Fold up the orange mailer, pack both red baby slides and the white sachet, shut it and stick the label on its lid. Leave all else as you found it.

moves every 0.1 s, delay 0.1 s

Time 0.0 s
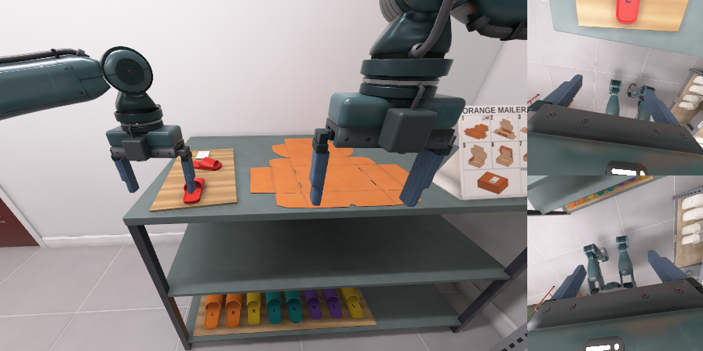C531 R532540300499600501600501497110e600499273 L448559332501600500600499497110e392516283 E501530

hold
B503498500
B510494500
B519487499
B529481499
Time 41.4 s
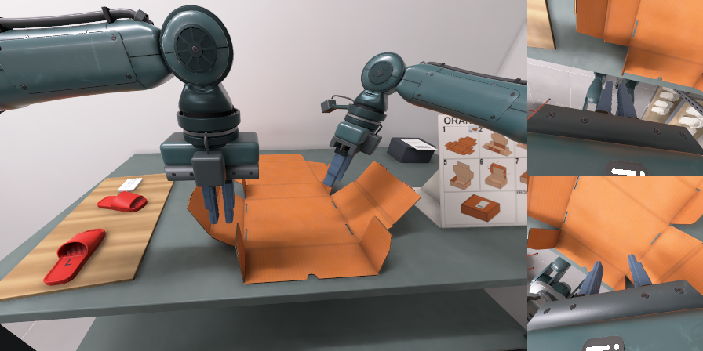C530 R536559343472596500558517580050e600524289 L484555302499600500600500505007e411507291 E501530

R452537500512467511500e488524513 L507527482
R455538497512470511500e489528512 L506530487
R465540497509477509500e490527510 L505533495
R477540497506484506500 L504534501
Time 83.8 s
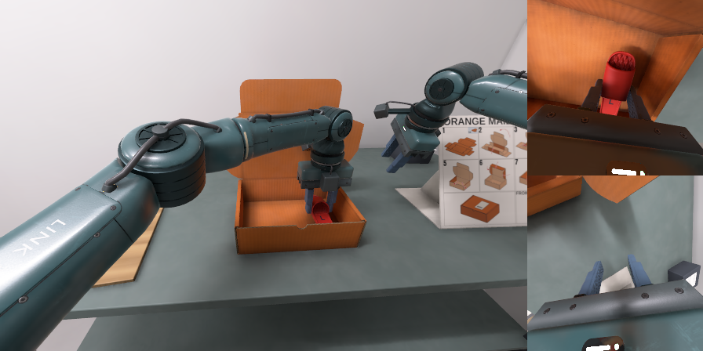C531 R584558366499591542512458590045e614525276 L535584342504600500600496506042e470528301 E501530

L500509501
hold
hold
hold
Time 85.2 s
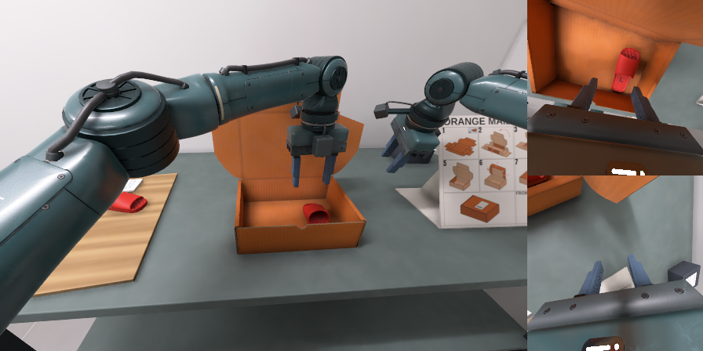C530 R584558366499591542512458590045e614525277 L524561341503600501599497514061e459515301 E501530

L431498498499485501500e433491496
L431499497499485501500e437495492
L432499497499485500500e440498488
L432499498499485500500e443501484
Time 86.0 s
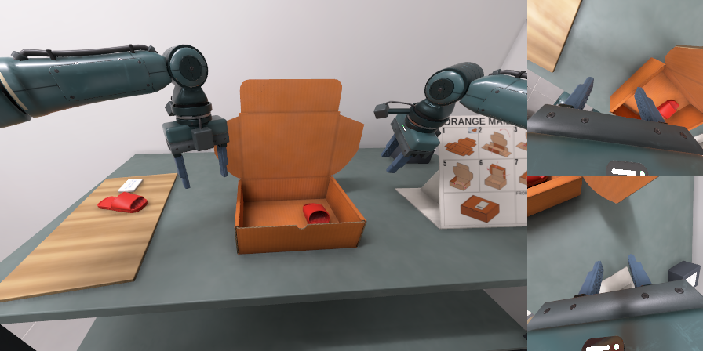C530 R584558366499591542512458590045e614525276 L465558340502600501583498556074e406512292 E501530

L435504514499475500500e473508483
L435505518499473501500
L436505520500472502500
L437507521500472501500
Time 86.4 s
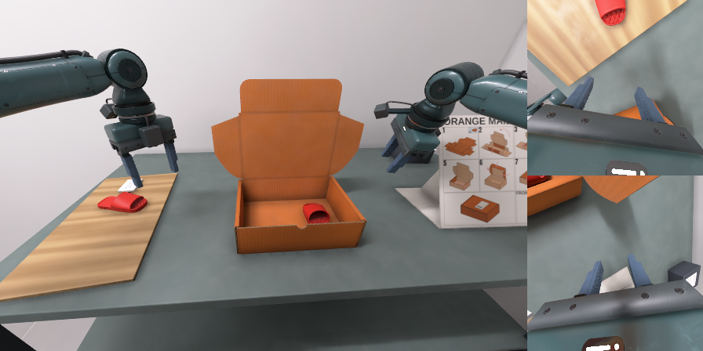C530 R584558366499591542512458590045e614525276 L436559346502600500557499582074e393516284 E501530

L438510521499473501500e494507497
L443521520500479501500e497508502
L453530518500487501500
L472523511500494501500
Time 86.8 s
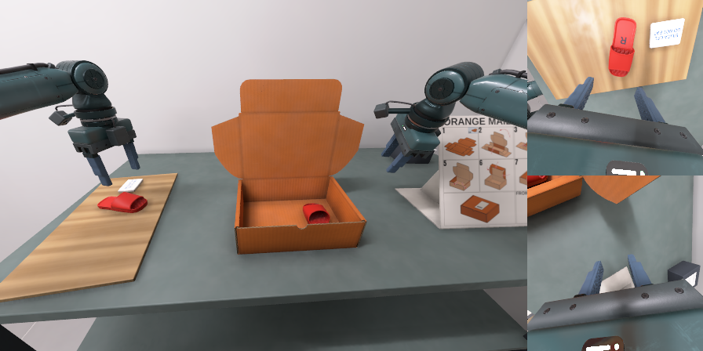C530 R584558366499591542512458590045e614525276 L409564355501600500521500598074e390520283 E501530

hold
L501500501
hold
hold
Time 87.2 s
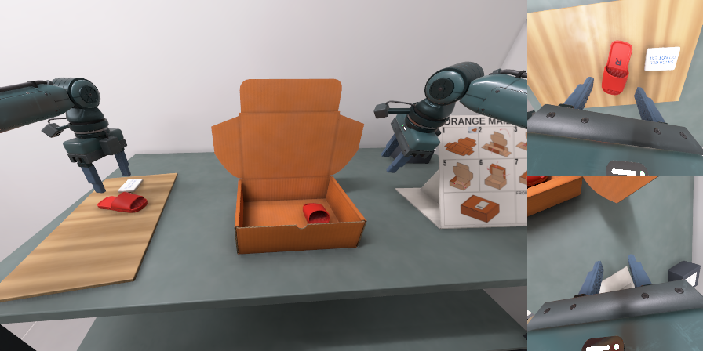C530 R584558366499591542512458590045e614525276 L402570358500600500516500599074e390523284 E501530

hold
L501514501500500500493
L501528501500499500500
L500531501500499500497
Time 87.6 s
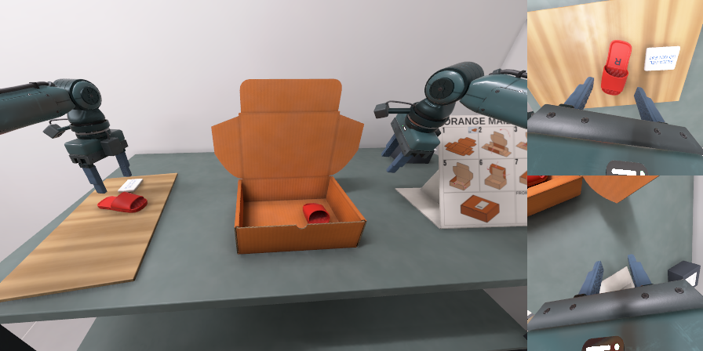C530 R584558366499591542512458590045e614525277 L402573358500600500516500599069e389524284 E501530

L500527501
L500522500
L500517500
L500509500
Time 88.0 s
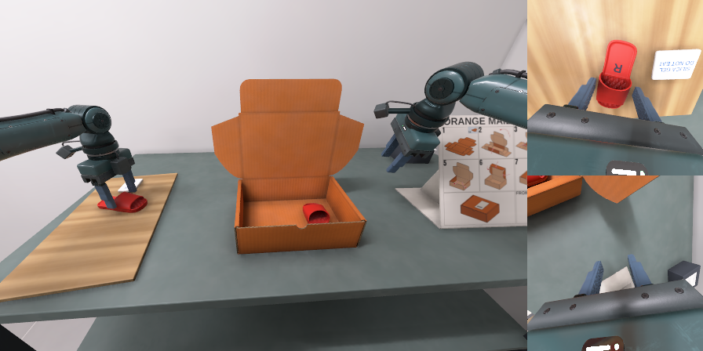C531 R584558366499591542512458590045e614525276 L402585358500600500515500599066e388529284 E501530

L501503501
hold
L500500500500500500493
hold
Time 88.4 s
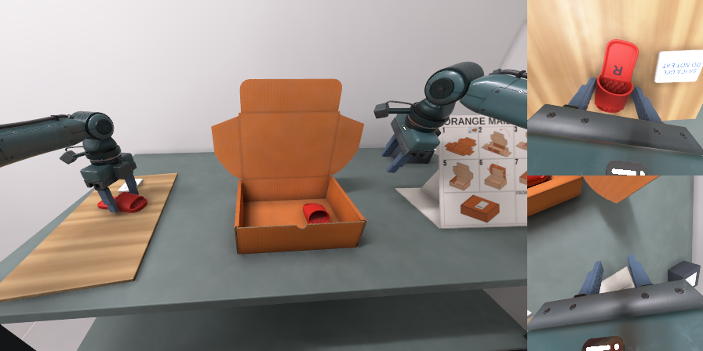C531 R584558366499591542512458590045e614525276 L403587358500600500515500599066e388530284 E501530

hold
L500500500500500500493
hold
L500500500500500500493
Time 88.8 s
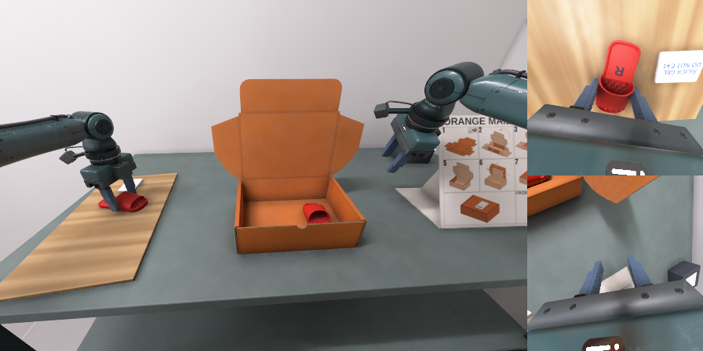C531 R584558366499591542512458590045e614525276 L403587358500600500515500599055e388530284 E501530

hold
L500500500500500500493
hold
L500500500500500500493
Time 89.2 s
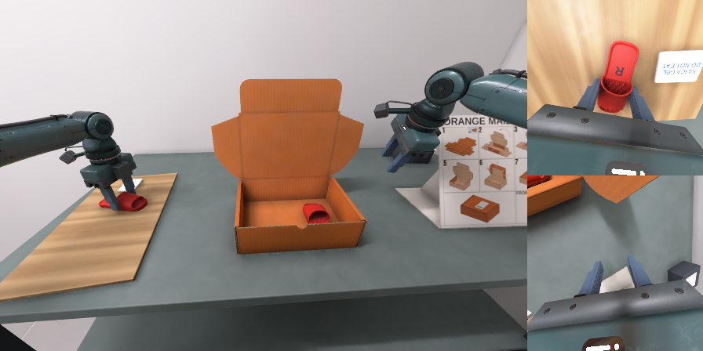C530 R584558366499591542512458590045e614525276 L403587358500600500515500599049e388530284 E501530

hold
hold
L500500500500500500493
hold
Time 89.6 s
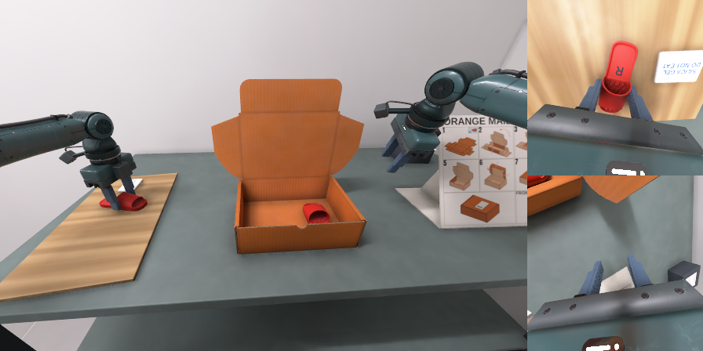C530 R584558366499591542512458590045e614525276 L403587358500600500515500599045e388530284 E501530

L500500500500500500493
hold
hold
L504472497500500500504e502486498
L511444494500502500500e504475494
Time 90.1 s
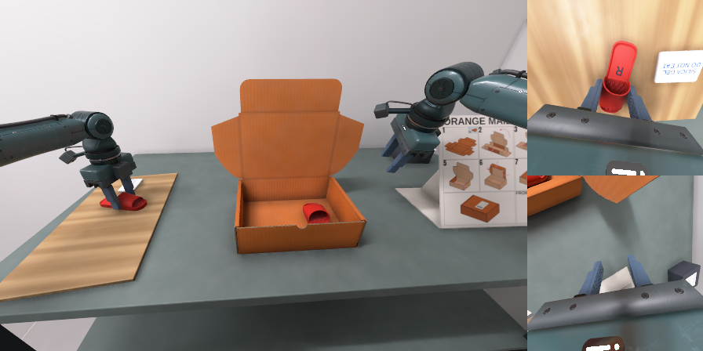C531 R584558366499591542512458590045e614525276 L403586358500600500515500599043e388530284 E501530

L527441487500511500500e505474495
L542457482500520500500
L554472479499527500500
L561484477499531500500
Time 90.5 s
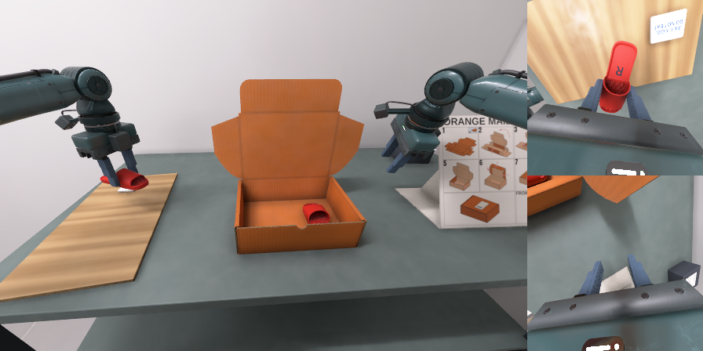C531 R584558366499591542512458590045e614525276 L416564352500600501535499594042e389520282 E501530

L564490477499533500500e511490505
L564491477499533499500e516489509
L566493481500531499500e522490514
L568496486500528500500e530491519
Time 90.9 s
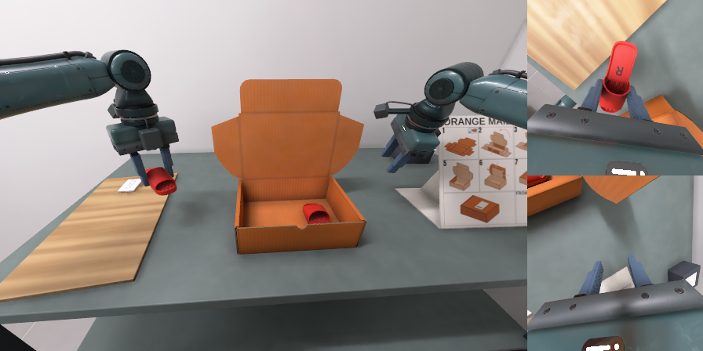C530 R584558366499591542512458590045e614525276 L444559342500600500576500566042e394515285 E501530

L568499492500523500500e538492522
L568502498500518500500e545495523
L568504502500516500500e551497523
L569504504500515499500e555499521
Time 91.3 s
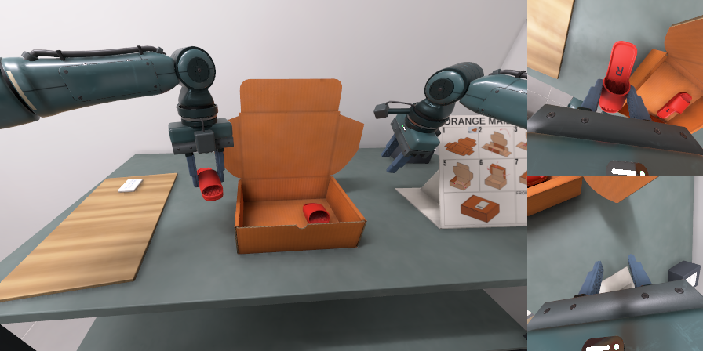C531 R584558366499591542512458590045e614525276 L474559339499600500593501537042e411512294 E501530

L569504504500514499500e558502517
L569505504500514500500e562504512
L569505504501514500500e566507508
L564504504501513499500e563509502
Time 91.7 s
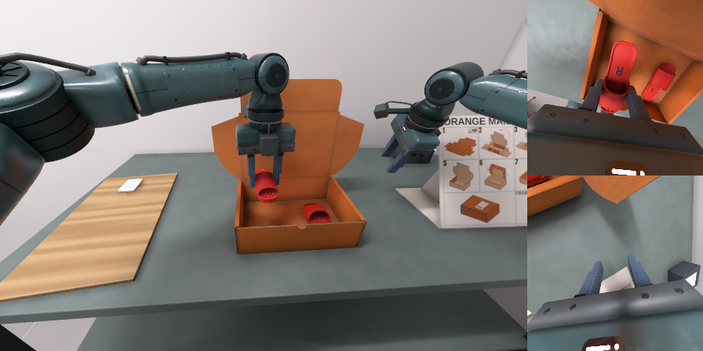C531 R584558366499591542512458590045e614526276 L504561340499600499599501516042e437513301 E501530

L539502503501509499500
L513501502
hold
hold
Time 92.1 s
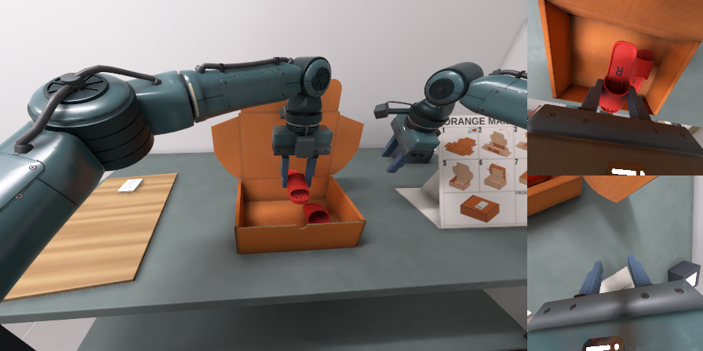C530 R584558366499591542512458590045e614525276 L519562340500600500600500505042e455515301 E501530

hold
hold
L499499501
L499499501
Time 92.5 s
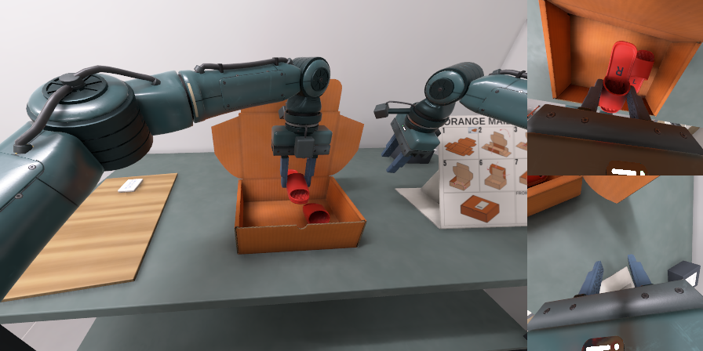C531 R584558366499591542512458590045e614525276 L518562341500600500600500505042e454515302 E501530

hold
hold
L499517500
L499534501
L499541502
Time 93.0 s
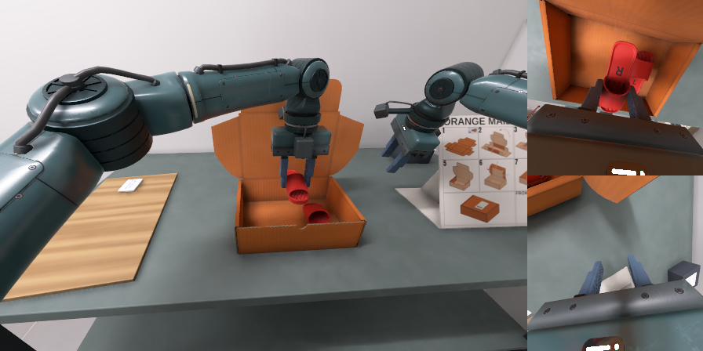C530 R584558366499591542512458590045e614525277 L518564341500600501600500505042e453516302 E501530

L500538502e498515506
L500533501500500501500
L500526501
L500521501
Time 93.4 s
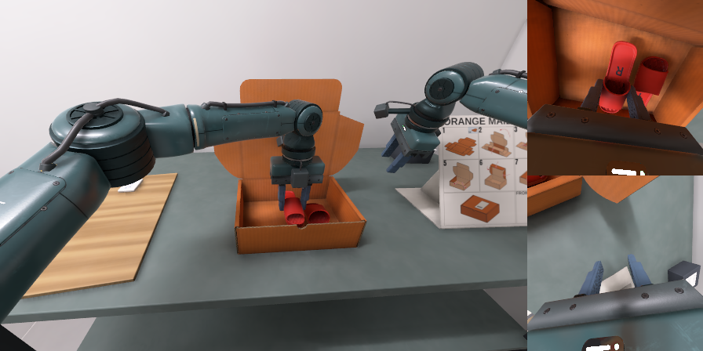C530 R584558366499591542512458590045e614525276 L518581341500600500600500506042e452523305 E501530

L499516501500500500519
L499509501
L500503500
hold
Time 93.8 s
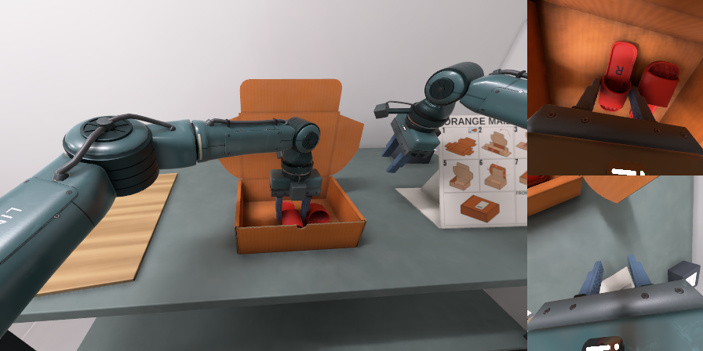C531 R584558366499591542512458590045e614525276 L518588342500600500600500505056e452527306 E501530

hold
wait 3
L500500499
hold
hold
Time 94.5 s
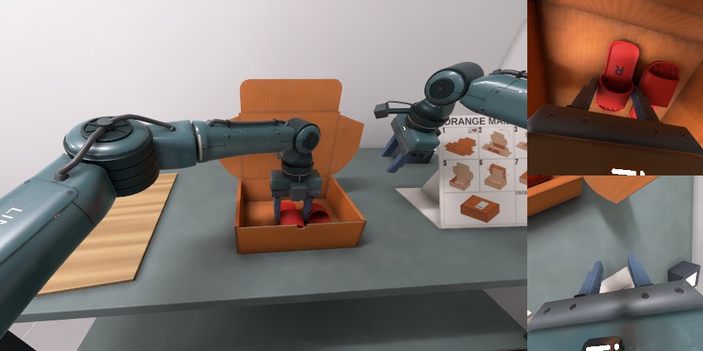C531 R584558366499591542512458590045e614525276 L518588341500600500600500505061e452527306 E501530

hold
L501471499
L499443497e500472491
L489435496e492466489
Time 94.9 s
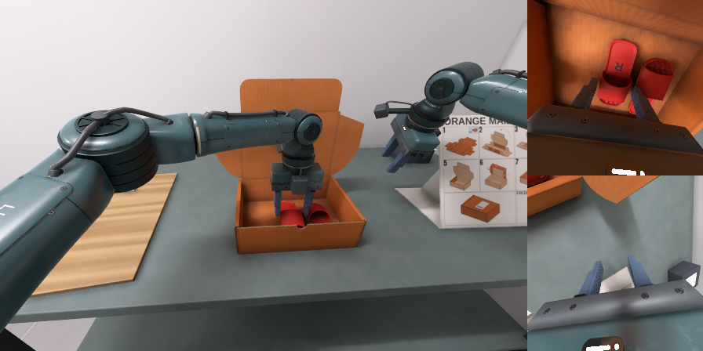C531 R584558366499591542512458590045e614525276 L518579341500600500600500505061e452525305 E501530

L474445496501499500500
L455465497503499500500
L441483497504499500513
L434494498503499500500e436493489
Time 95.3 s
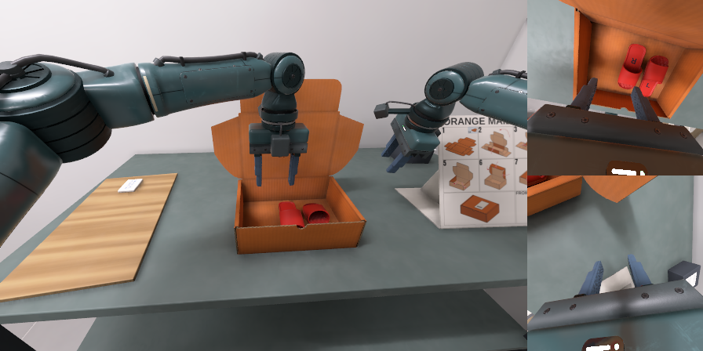C530 R584558366499591542512458590045e614525276 L503560340500600504600500506061e442513302 E501530

L432497498503499501500e438496484
L432498498504499501500e441500480
L432499499504499501500e444504477
L432499504504498501500e449508476
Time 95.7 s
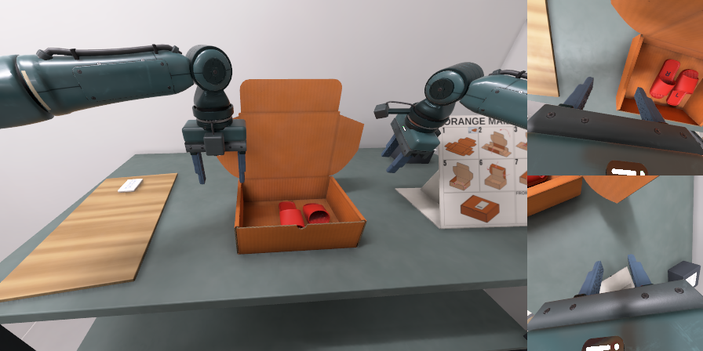C531 R584558366499591542512458590045e614525276 L474558339499599510600500508074e414511295 E501530

L434500510504498501500e456512477
L438503519504499501500e467512481
L440506527504499501500e475512485
L442507533505499501500e483511490
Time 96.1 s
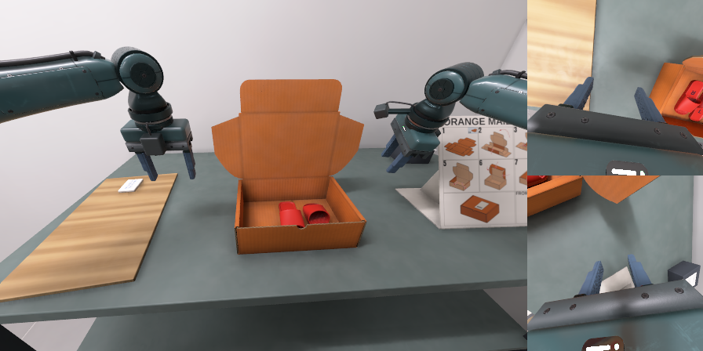C530 R584558366499591542512458590045e614526276 L446558346498599517599500510074e395516285 E501530

L442507535505499501500
L443506535505498501500
L443506535505498501500
L443507536505499501500
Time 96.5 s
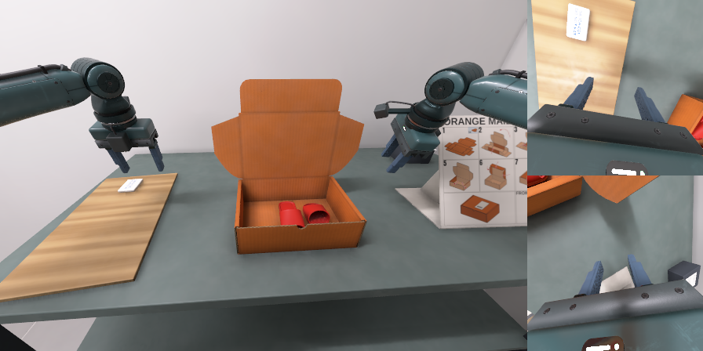C531 R584558366499591542512458590045e614525276 L420561361497597524599500512074e388521282 E501530

L445510535505499501500e503508506
L450522531504499500500e504511508
L457531525503499500500e504515510
L474523515
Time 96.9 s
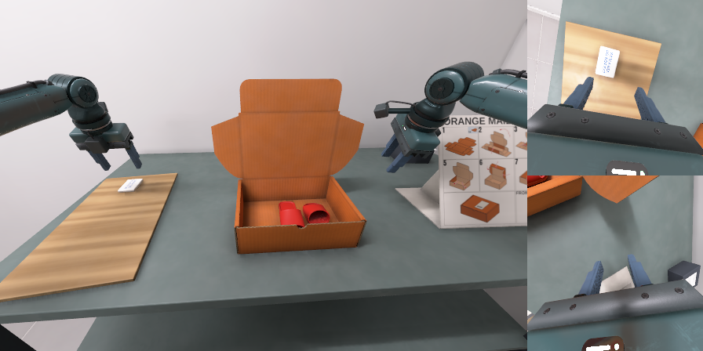C530 R584558366499591542512458590045e614525276 L397569375496596529599500514074e389526284 E501530

hold
L502499501501500501500
hold
hold
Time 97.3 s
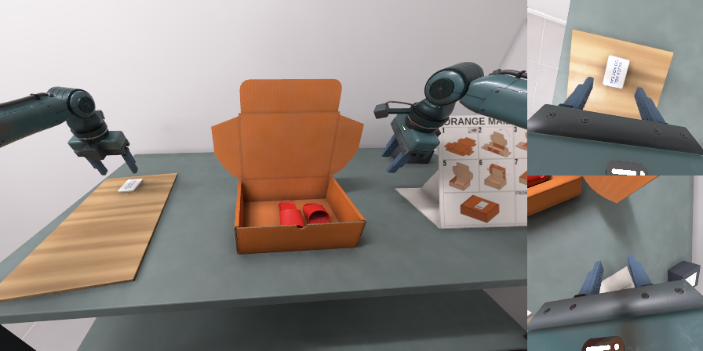C530 R584558366499591542512458590045e614525276 L393573377495595530599500514074e390529286 E501530

hold
hold
L502500501
hold
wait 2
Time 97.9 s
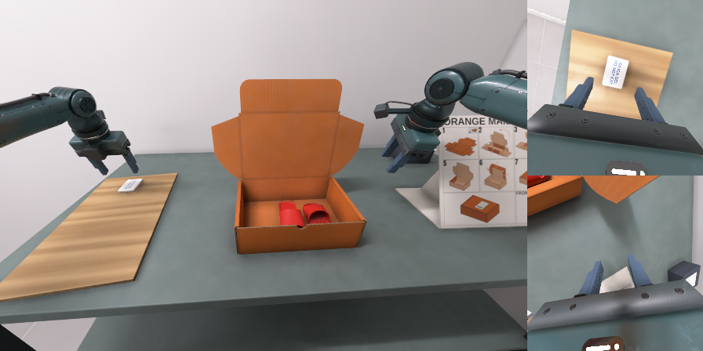C531 R584558366499591542512458590045e614525276 L393573377495595530599500514074e390528286 E501530

L500513504500501500496
L499526509
L498530510500501500496
L499526508
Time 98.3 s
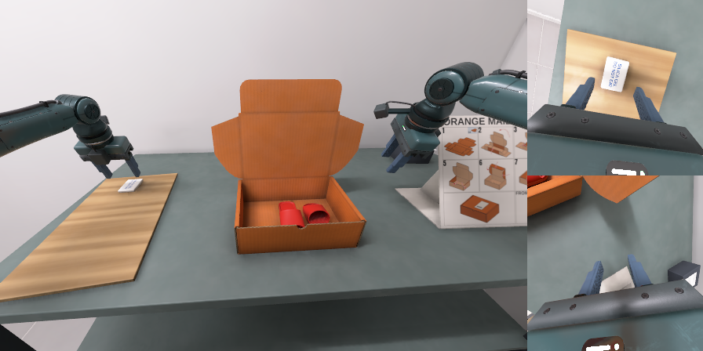C530 R584558366499591542512458590045e614525276 L393578379496595530599500513070e391531288 E501530

L499520507501501500496
L499516506
L500509503
hold
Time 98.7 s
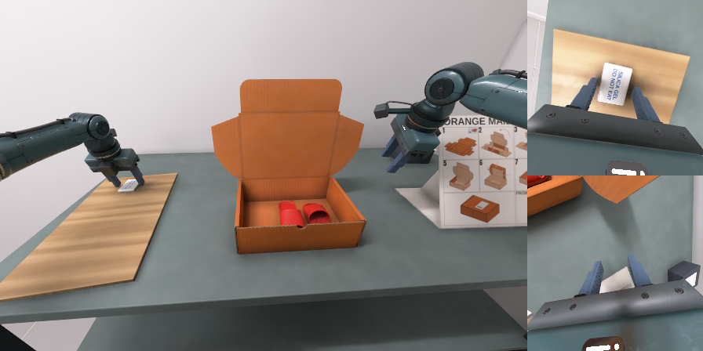C531 R584558366499591542512458590045e614525276 L393588383496595531599500512062e392536290 E501530

hold
L499500500500500500496
hold
L500500500500500500496
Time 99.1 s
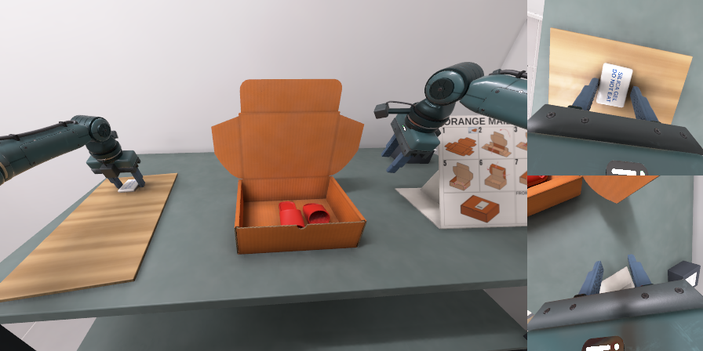C531 R584558366499591542512458590045e614525276 L393588383496595531599500512058e392536290 E501530

hold
L500499500500500500496
hold
L500500500500500500496
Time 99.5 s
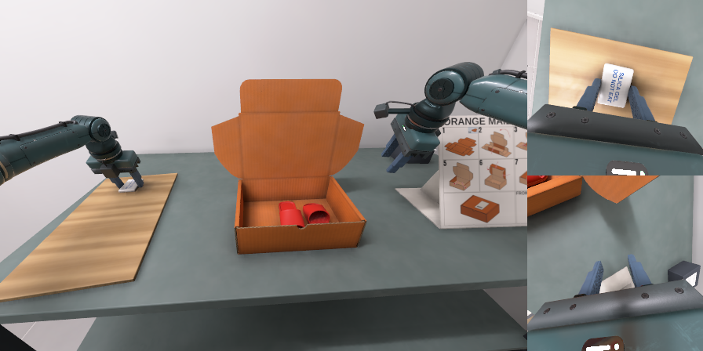C531 R584558366499591542512458590045e614525276 L393588383496595531599500512050e392536290 E501530

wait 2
L500500500500500500496
L500500500500500500496
L500500500500500500505
hold
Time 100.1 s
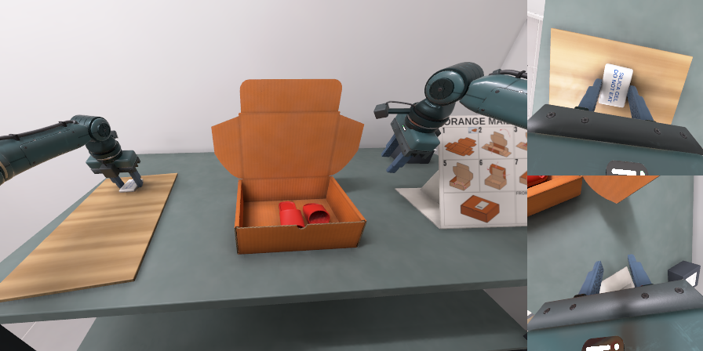C531 R584558366499591542512458590045e614525276 L393588383496595531599500512047e392536290 E501530

hold
L500500500500500500505
hold
L499501500
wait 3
L503471497
L510444492e500473495
L525441481499500500500e496470489
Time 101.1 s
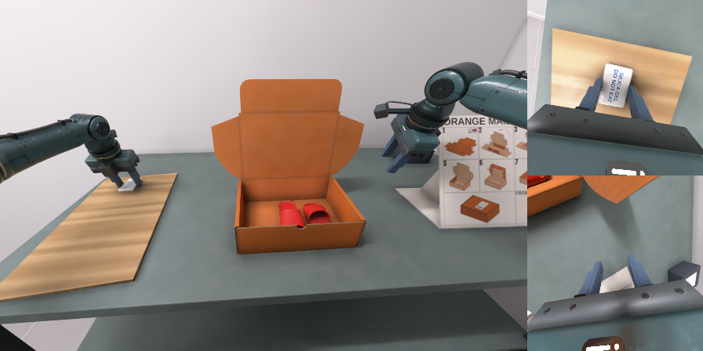C531 R584558366499591542512458590045e614525276 L393584382496595531599500512046e392534290 E501530

L539458471498501499500e490477484
L548475465497501499500
L553486461497501500500
L556491459497501500500
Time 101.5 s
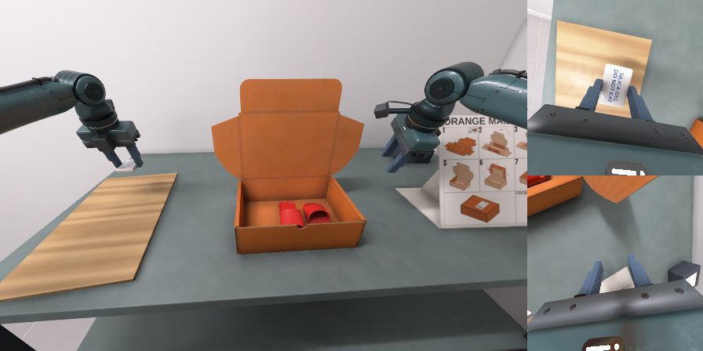C530 R584558366499591542512458590045e614525276 L408564371497596529599500511046e389524283 E501530

L557492458497501499500e498491494
L557493459497501499500e503488498
L559493460497501499500e508487502
L561494463497501499500e516486509
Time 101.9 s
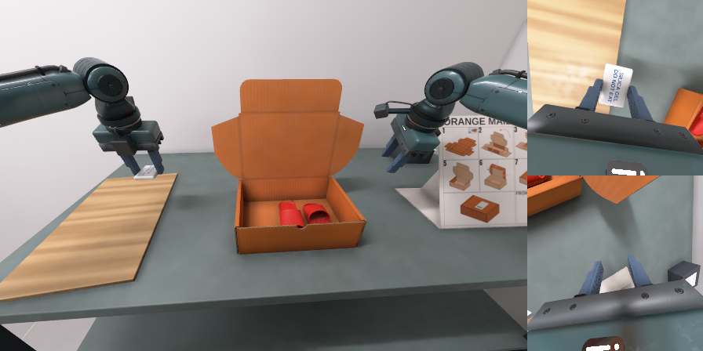C530 R584558366499591542512458590045e614525276 L432560353497596526600501510046e387520280 E501530

L563497469497502499500e523486515
L566501479497502499500e534486522
L569504489497501500500e544488527
L571507497497501500500e552491529
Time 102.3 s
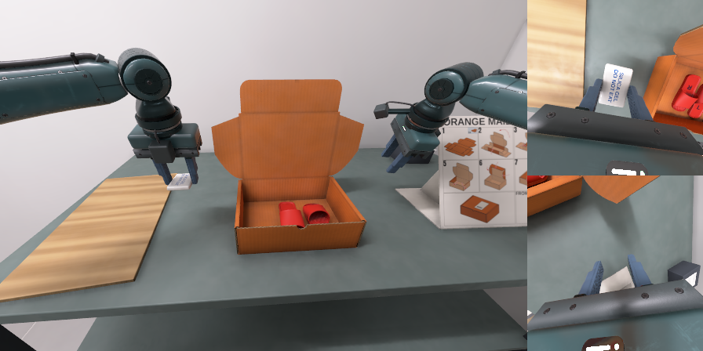C530 R584558366499591542512458590045e614525276 L459559339498597522600500508046e397514286 E501530

L571508502498501499500e556495527
L570509504499501499500e559498522
L565509504499501499500e557501517
L540505502499501499500
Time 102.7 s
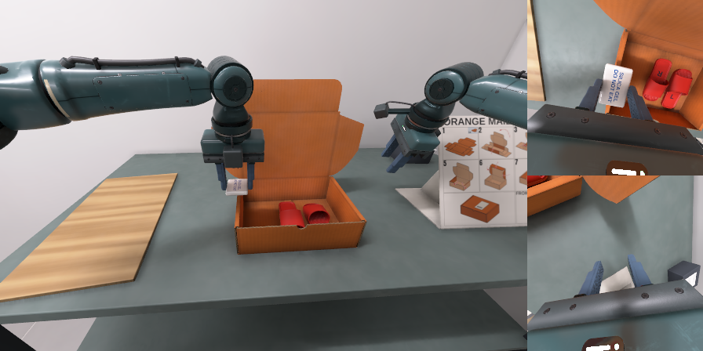C530 R584558366499591542512458590045e614525276 L490562339498598518600501506046e422511298 E501530

L514501501
hold
hold
L499517501
